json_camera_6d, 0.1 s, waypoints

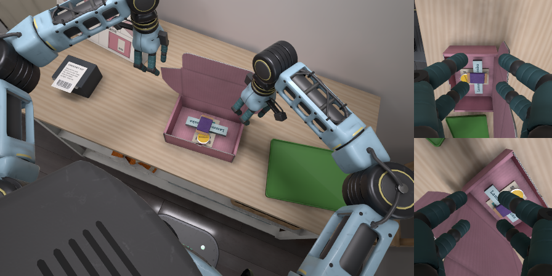R 123 -71 721, -7 37 93, -84 48 -25, 32, tips 19 -24 131, 19 24 131, -19 24 131, -19 -24 131. L -148 -209 709, -6 38 92, 30 -87 38, 31, tips 18 24 131, 19 -24 131, -19 -24 131, -19 24 131. Base. Camera 862, 6 -38 -92
{"right": {"position": [0.123, -0.071, 0.721], "rotation": [0.540, 0.793, -0.281, -0.839, 0.482, -0.254], "gripper": 0.032, "thumb": [0.019, -0.024, 0.131], "index": [0.019, 0.024, 0.131], "middle": [-0.019, 0.024, 0.131], "ring": [-0.019, -0.024, 0.131]}, "left": {"position": [-0.148, -0.209, 0.709], "rotation": [-0.951, -0.301, 0.064, 0.302, -0.873, 0.384], "gripper": 0.031, "thumb": [0.018, 0.024, 0.131], "index": [0.019, -0.024, 0.131], "middle": [-0.019, -0.024, 0.131], "ring": [-0.019, 0.024, 0.131]}, "base": [0.000, 0.000, 0.000]}

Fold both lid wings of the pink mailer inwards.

{"right": {"position": [0.151, -0.068, 0.706], "rotation": [0.713, 0.664, -0.224, -0.698, 0.645, -0.309], "gripper": 0.032, "thumb": [0.019, -0.024, 0.131], "index": [0.019, 0.024, 0.131], "middle": [-0.019, 0.024, 0.131], "ring": [-0.019, -0.024, 0.131]}, "left": {"position": [-0.136, -0.216, 0.719], "rotation": [-0.955, -0.291, 0.063, 0.292, -0.876, 0.384], "gripper": 0.031, "thumb": [0.018, 0.024, 0.131], "index": [0.019, -0.024, 0.131], "middle": [-0.019, -0.024, 0.131], "ring": [-0.019, 0.024, 0.131]}, "base": [0.000, 0.000, -0.001]}
